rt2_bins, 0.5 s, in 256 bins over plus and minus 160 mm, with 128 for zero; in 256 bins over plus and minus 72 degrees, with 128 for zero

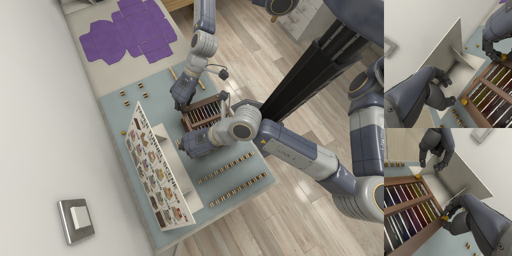R 524 -87 181, 5 3 -100, 91 41 6, 10, tips 15 34 124, 24 60 125, 6 59 125, -10 42 56, -22 42 51. L 572 78 212, 3 2 -100, -94 35 -3, 30, tips 14 -24 125, 23 -69 125, 6 -69 125, -10 -40 66, -21 -40 59. Base. Camera 641 205 813, -14 -30 -94, -89 46 -1

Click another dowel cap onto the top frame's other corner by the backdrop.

0 128 128 125 128 128 128 255 130 138 124 126 122 125 128 123 126 128 128 128 128 128 129 128 128 128 128 128 128 177 128 128 128 128 128 128 128 128 128 128 128 128 128 128 128 128 128 128
